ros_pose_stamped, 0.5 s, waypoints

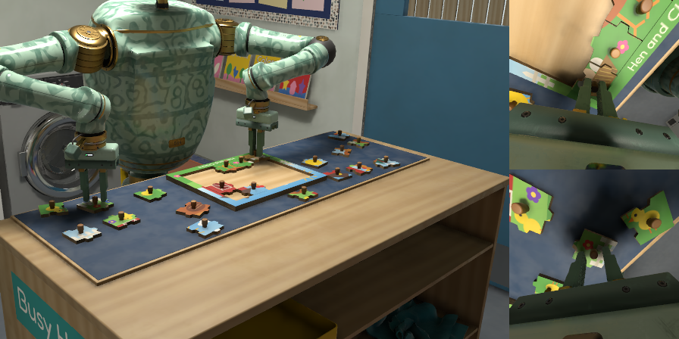R 367 -393 37, 0 0 -100, -67 -74 0, 28. L 380 111 44, 0 0 -100, -96 -27 0, 11. Base. Camera 1514 -1016 560, -67 66 -34, 70 72 3
right_pose: {position: {x: 0.3669, y: -0.3934, z: 0.0370}, orientation: {x: -0.933, y: 0.361, z: 0.000, w: 0.001}}
right_gripper: {position: 0.0284}
left_pose: {position: {x: 0.3799, y: 0.1106, z: 0.0438}, orientation: {x: -0.797, y: 0.604, z: 0.000, w: 0.000}}
left_gripper: {position: 0.0114}
base: {forward: 0.0000, left: 0.0000, turn_left: 0.000}

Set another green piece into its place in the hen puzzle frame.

right_pose: {position: {x: 0.3674, y: -0.3935, z: 0.0309}, orientation: {x: -0.933, y: 0.361, z: 0.001, w: 0.001}}
right_gripper: {position: 0.0004}
left_pose: {position: {x: 0.3800, y: 0.1111, z: 0.0364}, orientation: {x: -0.797, y: 0.604, z: 0.000, w: 0.001}}
left_gripper: {position: 0.0000}
